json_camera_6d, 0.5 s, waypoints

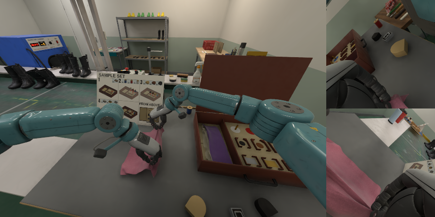R -23 94 551, 1 80 60, -99 -7 11, 0, tips 16 41 123, 21 56 126, 4 55 125. L -50 196 411, 0 79 61, -99 -7 9, 0, tips 16 -42 123, 22 -55 125, 4 -52 123. Base. Head 0 37. Camera 490, 0 -80 -60
{"right": {"position": [-0.023, 0.094, 0.551], "rotation": [-0.125, 0.596, -0.793, -0.992, -0.068, 0.106], "gripper": 0.000, "thumb": [0.016, 0.041, 0.123], "index": [0.021, 0.056, 0.126], "middle": [0.004, 0.055, 0.125]}, "left": {"position": [-0.050, 0.196, 0.411], "rotation": [-0.113, 0.603, -0.790, -0.994, -0.071, 0.088], "gripper": 0.000, "thumb": [0.016, -0.042, 0.123], "index": [0.022, -0.055, 0.125], "middle": [0.004, -0.052, 0.123]}, "base": [0.000, 0.000, 0.000], "head": [0.001, 0.649]}

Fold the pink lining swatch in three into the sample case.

{"right": {"position": [-0.022, 0.065, 0.534], "rotation": [-0.134, 0.602, -0.787, -0.991, -0.074, 0.112], "gripper": 0.000, "thumb": [0.017, 0.052, 0.119], "index": [0.020, 0.046, 0.122], "middle": [0.004, 0.051, 0.123]}, "left": {"position": [-0.048, 0.170, 0.395], "rotation": [-0.117, 0.603, -0.789, -0.993, -0.073, 0.091], "gripper": 0.000, "thumb": [0.017, -0.051, 0.119], "index": [0.021, -0.045, 0.121], "middle": [0.004, -0.053, 0.123]}, "base": [0.000, 0.000, 0.000], "head": [0.003, 0.648]}
